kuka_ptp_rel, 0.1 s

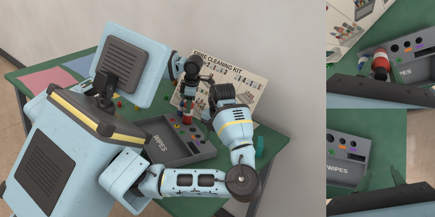R joints 154 63 -81 115 -63 114 -126, 413 -315 151, 1 0 -100, 8 -100 0, 52. L joints 146 -8 -84 54 104 -104 9, 552 -76 122, 0 0 -100, -82 -58 0, 43. Torso joints 250. Base. Camera -420 -804 920, 61 56 -56, 70 -71 6

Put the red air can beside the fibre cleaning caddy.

L: PTP_REL {A1 -0.23, A2 0.28, A3 -0.05, A4 0.45, A5 -0.11, A6 0.17, A7 0.11}
L: GRIP(33.4)
